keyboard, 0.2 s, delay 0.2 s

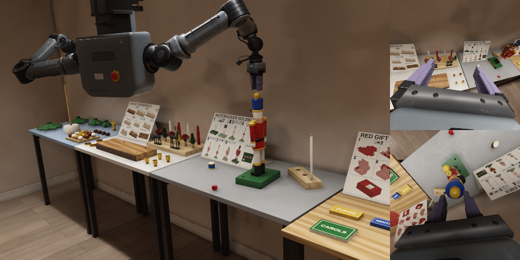R 285 264 1890, 0 100 0, -40 0 92, 41. L -562 104 2333, 81 48 33, 37 0 -93, 94. Base. Camera 1532, -2 23 97, 100 7 0

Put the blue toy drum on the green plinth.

R> d4 r13 s3 q2 l3
